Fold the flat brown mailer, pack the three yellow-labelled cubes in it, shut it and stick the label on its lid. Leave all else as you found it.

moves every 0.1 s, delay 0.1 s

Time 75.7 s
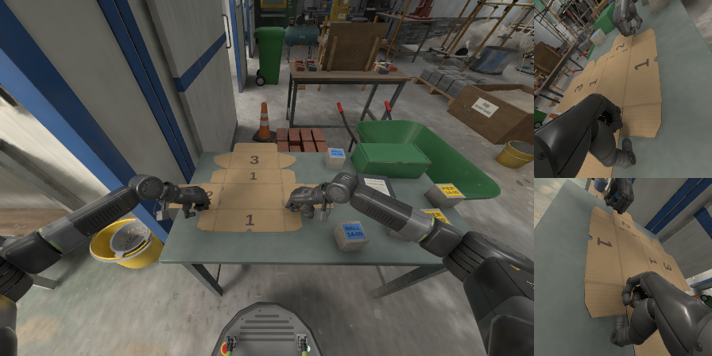C547 R528647340500600500413500550013t516517607i521546591m506543575r490540566l479539560e608595278 L438647340500600500414500450008t516483607i519465572m506456574r490460566l479461559e377588264 E500545

Ri500495493
Ri500496492
R501498499i500496492
Ri500497492
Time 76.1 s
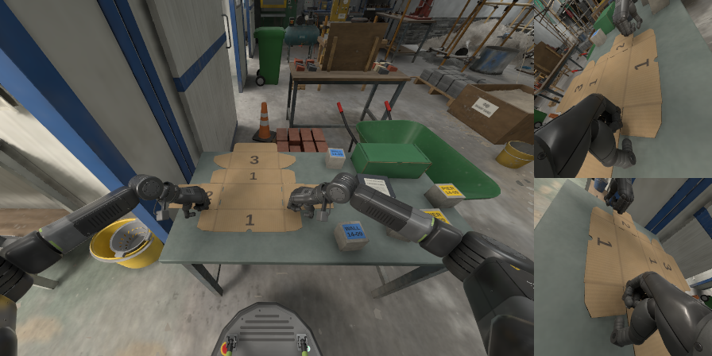C547 R528647340500600500413500550010t516517607i521541581m506543575r490540566l479539560e608595278 L438647340500600500414500450008t516483607i519465572m506456574r490460566l479461559e377588264 E500545

Ri499497494
Ri499497495
R500499499i499496496
hold
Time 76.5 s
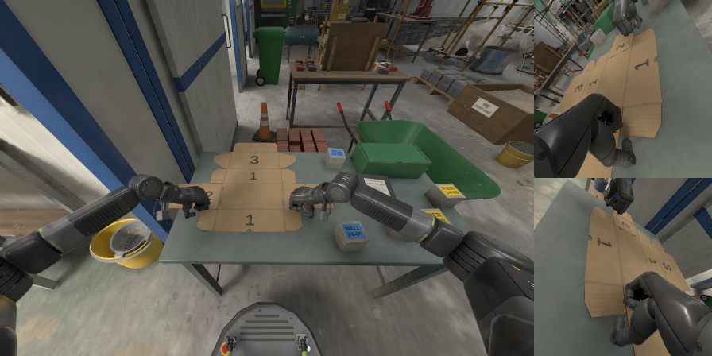C547 R528647340500600500413500550008t516517607i520536574m506543575r490540566l479539560e608595278 L438647340500600500414500450008t516483607i519465572m506456574r490460566l479461559e377588264 E500545

R500500499 L501500499
R501502499 L501502499
R501504500 L502504500500501500500
R501506500 L502505500
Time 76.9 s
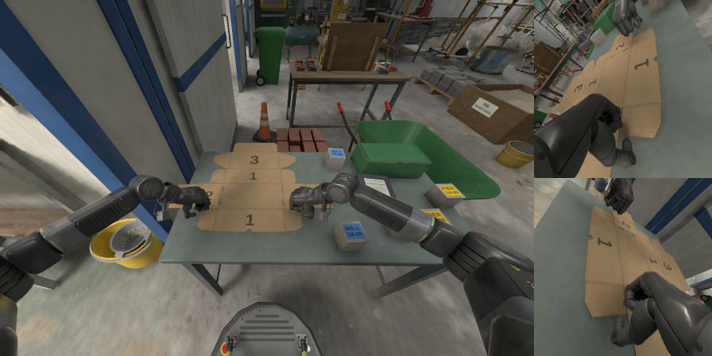C547 R528648340500600500413500550007t516517607i519535572m506543575r490540566l479539560e608595278 L438648340500600500413500450008t516483607i519465572m506456574r490460566l479461559e378588264 E500545

R501506500 L502505500
R501505499 L501505500
R501504499 L501504500
R500504499 L500504499
